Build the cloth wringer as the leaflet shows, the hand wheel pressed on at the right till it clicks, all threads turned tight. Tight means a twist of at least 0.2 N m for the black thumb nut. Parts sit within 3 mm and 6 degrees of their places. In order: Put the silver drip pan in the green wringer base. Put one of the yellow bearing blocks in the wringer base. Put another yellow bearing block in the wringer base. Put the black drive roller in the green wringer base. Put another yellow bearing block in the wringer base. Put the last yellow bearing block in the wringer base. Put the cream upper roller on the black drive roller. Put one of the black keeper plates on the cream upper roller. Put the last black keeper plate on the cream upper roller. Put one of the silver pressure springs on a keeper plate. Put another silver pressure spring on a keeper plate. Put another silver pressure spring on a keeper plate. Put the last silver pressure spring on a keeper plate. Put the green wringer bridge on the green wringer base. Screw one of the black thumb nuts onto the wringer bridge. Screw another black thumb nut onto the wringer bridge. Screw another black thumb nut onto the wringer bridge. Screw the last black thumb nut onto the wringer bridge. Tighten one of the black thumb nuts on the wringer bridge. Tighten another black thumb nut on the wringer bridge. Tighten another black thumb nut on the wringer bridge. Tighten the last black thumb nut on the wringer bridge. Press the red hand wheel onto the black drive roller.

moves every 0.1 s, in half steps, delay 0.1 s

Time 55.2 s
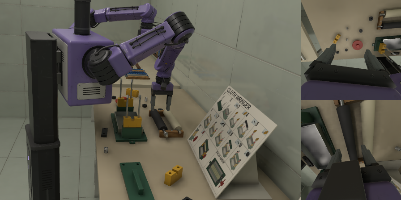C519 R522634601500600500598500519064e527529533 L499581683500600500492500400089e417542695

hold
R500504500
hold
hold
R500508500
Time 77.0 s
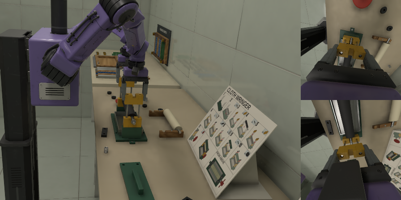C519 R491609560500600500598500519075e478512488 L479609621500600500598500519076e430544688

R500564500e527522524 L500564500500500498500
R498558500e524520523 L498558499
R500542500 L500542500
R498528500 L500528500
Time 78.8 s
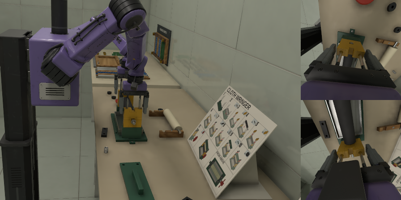C519 R491622560500600500598500519089e483516493 L480621621500600500598500519090e433549689

R498386500e459474455 L513380517500492500500
R500384502500500500496 L518374522500488500500
R519418518 L522372528500486500500e479462491
R539462538499500502494 L524374531500484502500e483462490
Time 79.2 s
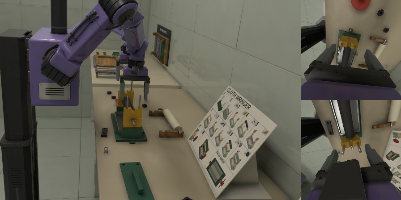C519 R491605560500600501598499519085e477511486 L481603624501600500597499523090e428543689

R561512561 L530386538500482502500
R575546576498500500494 L537406548500476502500
R583566582 L549432562500470500500
R585574583500500498495 L556456572500464500500
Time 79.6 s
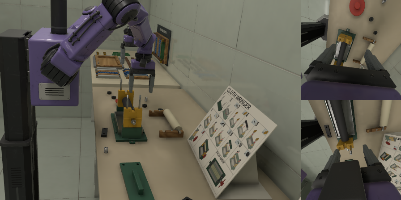C519 R499603568499600500598501519073e481513494 L486583630500600500594500533090e425537687

R585576583 L565482584500458500500
R586576585501500498496e550578590 L571504593502454500500
R586576585 L569516592502454500500
R586576585 L562520581502458500500e518512499
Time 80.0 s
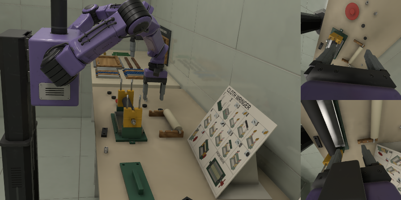C519 R514615582499600499598501519064e490523511 L496578643500600499584500554090e425536687

R585576583 L546516560502468500500
R583574582 L531510542502480500500
R578568577 L516504523502490500500
R567560568
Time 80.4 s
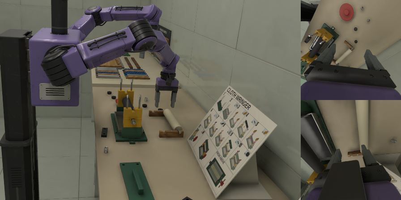C519 R528627596499600499598501519064e495540526 L505581654500600500572500570090e428537686

R550544551 L503500503500498500500
R534530535 L500500500
R519516518
R510510508
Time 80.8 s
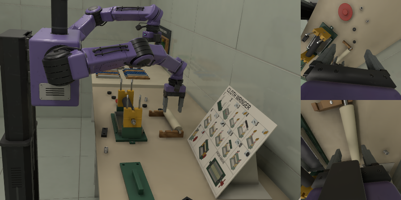C519 R537636605499600499598501519064e493556539 L506581656500600500570500571090e429537686

hold
hold
R500500500
hold
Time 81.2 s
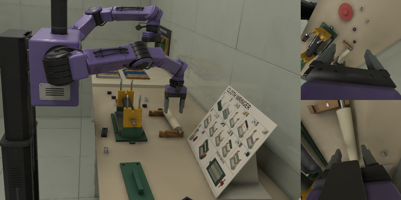C519 R539637606500600500598500519064e493559540 L506581656500600500570500571090e429537686

hold
R500506500
R500516500
R500534500
R500546500
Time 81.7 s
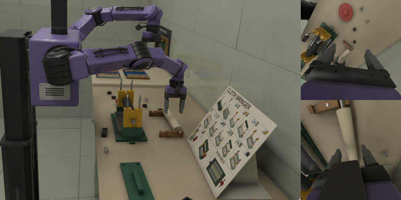C519 R539638606500600500598500519064e493559540 L506581656500600500570500571090e429537686

R500554500
R500554498
R500544500
R500530500
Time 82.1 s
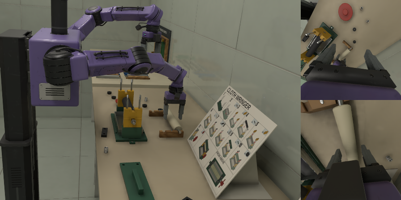C519 R539646606500600500598500519064e492564542 L506581656500600500570500571090e429537686

R500516500
hold
hold
R500500500500500500460
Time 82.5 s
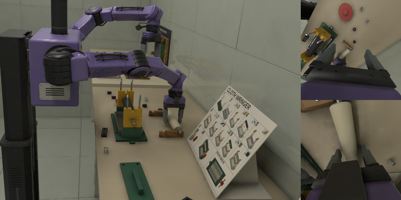C519 R539650606500600500598500519064e492567543 L506581656500600500570500571090e429537686

R500500500500500500460
R500500500500500500460
R502500500500500500490
R502498500500500500490
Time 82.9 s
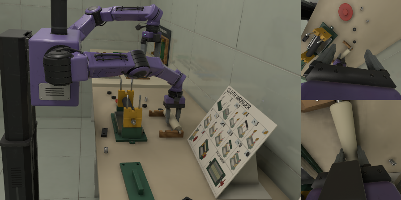C519 R539650606500600500598500519039e492567543 L506581656500600500570500571090e429537686

R502488500500500500490
R502476500
R500450498
R495430497
R478414493e512424466
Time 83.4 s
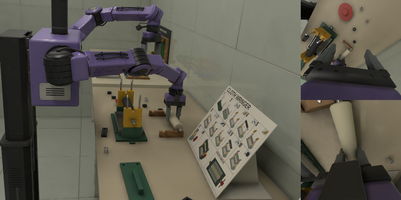C519 R539646606500600500598500519039e492565542 L506582656500600500570500571090e429537686

R455404487
R433400480
R415398474
R402400471
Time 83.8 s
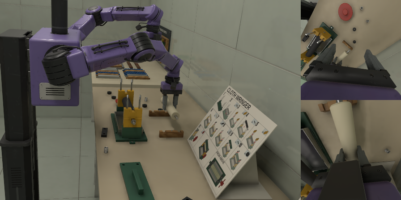C519 R532631604501600500598499519039e494550536 L506582656500600500570500571090e429537686

R397400469
R395400469e469402444
R395400469
R397400469
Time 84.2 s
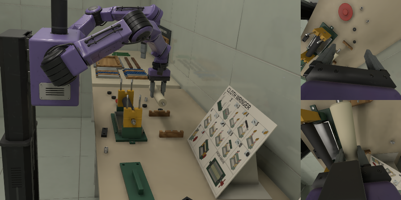C519 R515614599501600500598499519039e490531526 L506581656500600500570500571090e429537686

R397400469500500502500
R399406470
R402416473
R415444476e465456468
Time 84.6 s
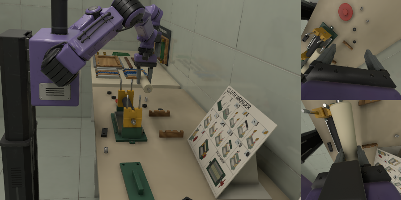C519 R498599595500600501598499519039e482517518 L506581656500600500570500571090e429537686

R431478481e478474479
R451524486e495494495
R466562490e507508511
R482586494
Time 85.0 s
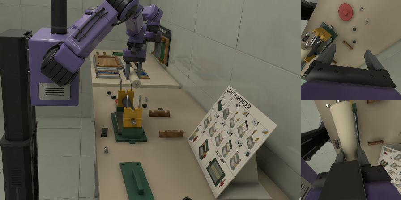C519 R487597592500600500598500519039e478511513 L506581656500600500570500571090e429537686

R491592496
R498576499
R498552499
R500526500
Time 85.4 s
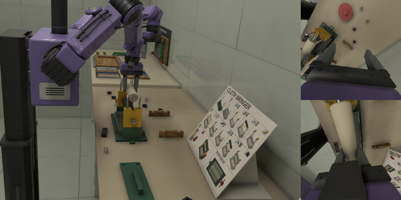C519 R486611591500600500598500519039e480515518 L506581656500600500570500571090e429537686

R500510498
hold
hold
R498498500
hold
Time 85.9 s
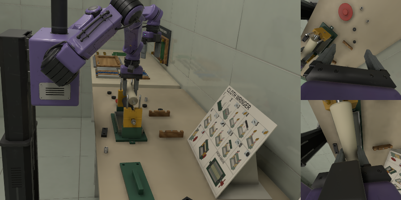C519 R486614591500600500598500519039e481516519 L506581656500600500570500571090e429537686

hold
hold
R500508498
R498522499
R498536499
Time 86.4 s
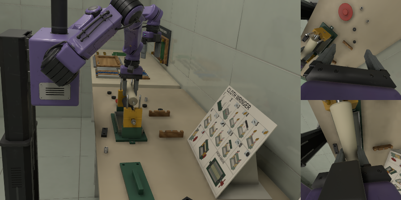C519 R485615591500600500598500519039e481516519 L506581656500600500570500571090e429537686

R498540499
R500536498
R498526499
R498514499
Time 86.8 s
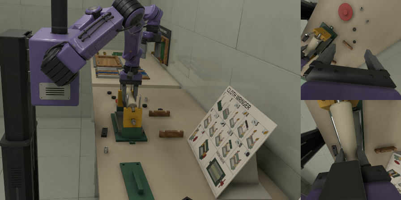C519 R485622591500600500598500519039e482518522 L506581656500600500570500571090e429537686

hold
R500500500
R500500500500500500500
hold
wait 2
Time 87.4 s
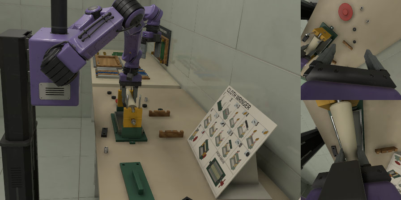C519 R485623591500600500598500519039e482518523 L506581656500600500570500571090e429537686

R500502500500500500514
hold
hold
hold
hold
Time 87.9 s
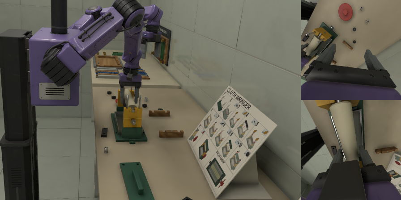C519 R485623591500600500598500519053e482519523 L506581656500600500570500571090e429537686

hold
R500478498e500496485 L494496483500504500500
R502456493 L485490465500508500500
R508430475500496500500 L470482431500514500500
R516418450500494500500 L457474404500520500500
R527416421500490500500 L445468384500524500500e502470485
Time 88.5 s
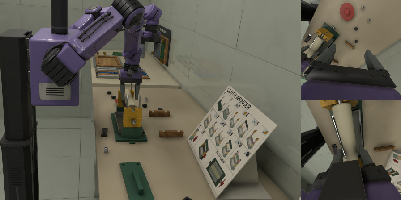C519 R486617590500600500598500520053e482517519 L504580651500600500573500568090e428536686

R536422400500488500500 L443466374500526500500e507466480
R543430386500486500500 L442466372500528500500e512462474
R544436381498484500503 L443470374500528500497e516458467
R545450379498484500500 L444480378500526500500e520458464
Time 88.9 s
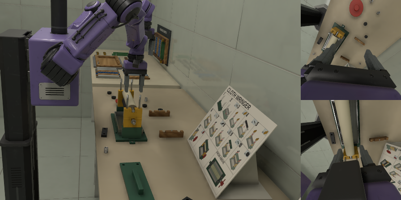C519 R491604575500600501597499526053e480512500 L495575631500600500582499557090e429530682

R543466378498484500504 L445494384499524502497e525464462
R545490377498484500500 L447518392499524502500e531474467
R545512377498484500506 L454542400499522502494e538484470
R547536377498484500500 L458570410498520500500e546496472
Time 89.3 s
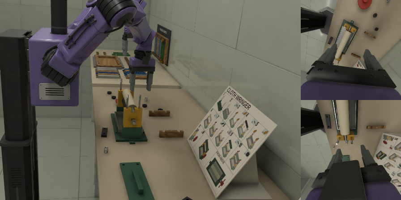C519 R498597555500600501594499535060e477514478 L486573611500600501590499544084e433524676

R547552377498484500506 L462592417498518500494e553504472
R547560377498484500500 L466606422498516500500e562512470
R546562375498484500506 L466612424498516500493e569516464
R546564375498484500500 L467616426498516500500e575520456
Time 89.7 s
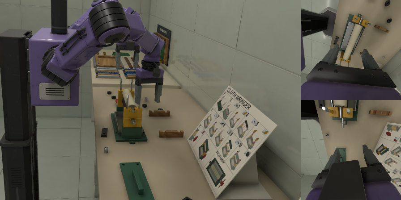C519 R506604535500600501590500543072e474525460 L479587597500600501594500535072e441523671

R544564375498482499506 L465618426498516500494e579522447
R544566375498484499500e462594423 L465618426498516500500e581528436
R544566375498484499506 L465618426498516499500e583532427
R546566375498484500500 L465618426498516499500e582538417
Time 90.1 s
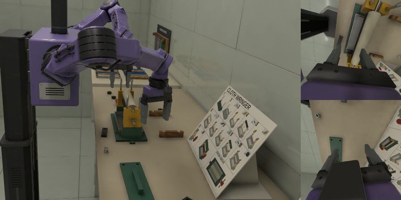C519 R514614514500600501585499552084e469539446 L473606585500600501597500526059e455527662

R546564373498484500504 L467616426498516499500e579544412
R546564373498484499500 L467616426498516500500e574552403
R544564375498484499500 L467616426498516500497e567560398
R544566375498484499500 L468608432498516499500e556560403
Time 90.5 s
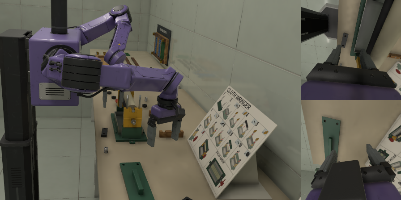C519 R522624493500600501580500560094e461554437 L468626572500600501599500517059e468533647

R544566375498484500500 L472594439498514499500e544560414
R546564373498484500500 L478568454498510499500e529546437
R544562375498484499500 L486546469e518532456
R541558384498486499500 L492526484e509518477
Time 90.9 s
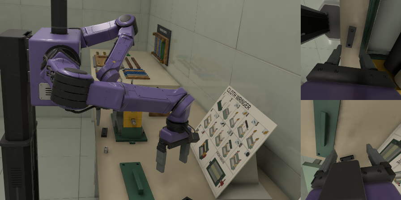C519 R529635473500600501574500567094e457562434 L463642562500600501600500509056e476543632

R536550398498488499500 Le504508491
R529538420498490499500 L500506498
R521524445
R511514470
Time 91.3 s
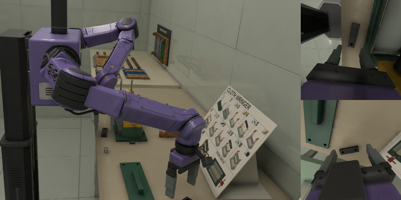C519 R535644455500600501569500572094e459561435 L462645560500600500600500508056e477545629

R505506486500498498500
R501504496
hold
hold
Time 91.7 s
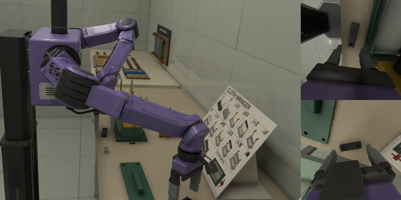C519 R537646452500600500568500573094e460561435 L462645560500600500600500508056e477545629

hold
R500508500 L500510502
R500518500 L499520502
R500532500 L499532502500502500500
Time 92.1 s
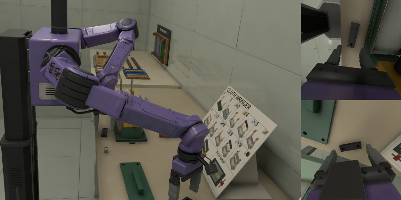C519 R537646452501600500568499574094e460561435 L462646560500600500600500508056e477545629

R500540502 L500538500
R500536500500500502500 L500536500
R500526500500500502460 L500526500500500500460
R500512500500500500460 L498514500500500500460
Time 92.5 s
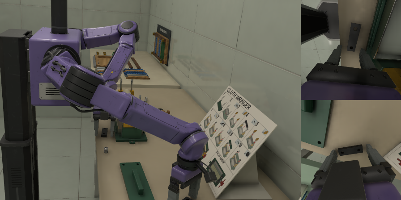C519 R537652452500600500568500574091e463560437 L462652560500600500600500507056e478548627

R500504500500500500460 L498506500500500500460
R500504500500500500490 L500502500500500500477
R500502500500500500490 L502500500
R500492500500500500490 L502490500
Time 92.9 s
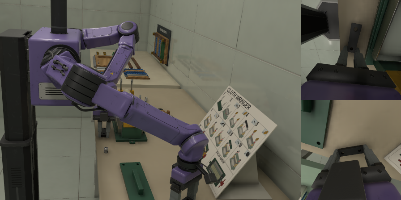C519 R537653452500600500568500574075e464560437 L462653560500600500600500507023e479549626

R499478502 L502474501e496488516
R496456509500502500500 L504448509500494500500e490468532
R488436526500504500500 L507428521500484500500e482456544
R478426551498508500500 L515410542500468500500
